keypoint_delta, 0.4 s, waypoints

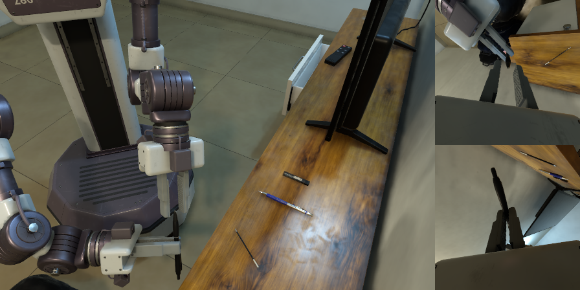R -65 553 291, 100 0 4, -3 57 82, 8. L -80 500 325, 2 83 -55, 84 29 46, 26. Camera 664, 0 70 71, 100 0 0

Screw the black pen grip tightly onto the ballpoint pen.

R500496498499500512500500490 L501482493485513520514500495
